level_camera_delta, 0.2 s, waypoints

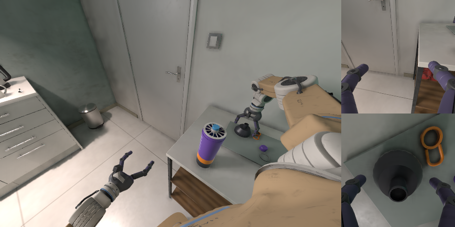R 470 527 504, 0 100 -1, 43 -1 -90, 109, tips 0 -63 146, 0 62 147. L -140 490 275, 40 24 88, 91 0 -42, 103, tips 0 60 147, 0 -60 147. Base. Head -33 39. Camera 576, 0 63 78, 100 0 0

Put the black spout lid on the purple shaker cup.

R500516501501500500501t500499500i500500500 L500500500500500500501t500500500i500500500 B500500500
